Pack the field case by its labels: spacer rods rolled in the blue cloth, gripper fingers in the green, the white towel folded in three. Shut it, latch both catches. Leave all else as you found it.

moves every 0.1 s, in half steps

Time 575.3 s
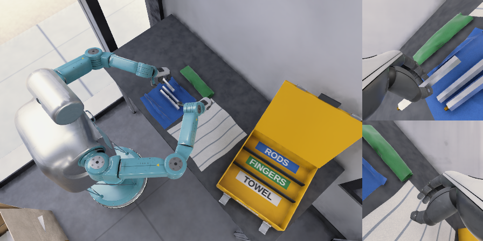C567 R515808398500600500568499573030t515524625i521569625m504569625e480755309 L461815448499600500422499437015t515467624i521438625m504437625e372768458

L512500437500496500500t500487496i499509497m501505498
L516506439500496500500e532502474
L519512443
L521516451
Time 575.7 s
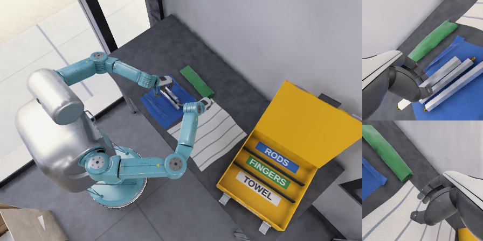C567 R515808398500600500568499573030t515524625i521569625m504569625e480756309 L465817435499600500424499435015t515467624i521438625m505437625e379769452

L520518459
L516514469
L511510479
L507504490
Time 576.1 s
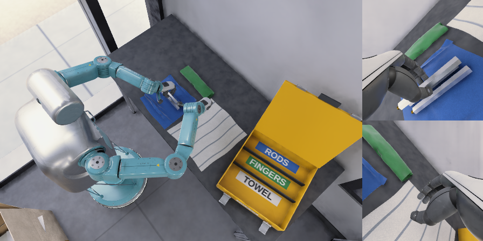C567 R515808398500600500568499573030t515524625i521569625m504569625e480755309 L467820429499600500424499435015t515467624i521438625m505437625e383771447

hold
hold
L500502502
L500506502500498498500
L500510502
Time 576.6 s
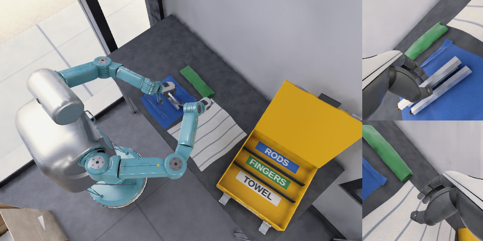C567 R515808398500600500568499573030t515524625i521569625m504569625e480755309 L468821429500600500425500434015t515467624i521438625m505437625e383772446

L502510500
L502512500
L502512500500498500500
L500512502
